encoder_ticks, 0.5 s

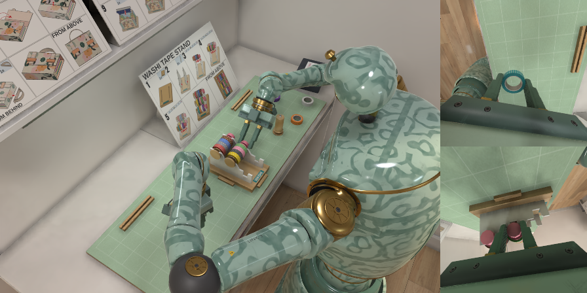R joints 64 48 -62 117 -108 70 -52, 444 -68 90, 0 71 -70, -100 0 0, 28. L joints 125 67 -114 128 -115 100 -82, 403 288 135, -1 0 -100, 94 -34 -1, 44. Torso joints 251. Base. Camera 36 753 1048, 36 -58 -73, -85 -53 0
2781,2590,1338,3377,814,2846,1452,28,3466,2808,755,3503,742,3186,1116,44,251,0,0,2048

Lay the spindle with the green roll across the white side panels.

2763,2589,1332,3367,810,2830,1441,18,3466,2808,755,3503,742,3187,1116,34,251,0,0,2048
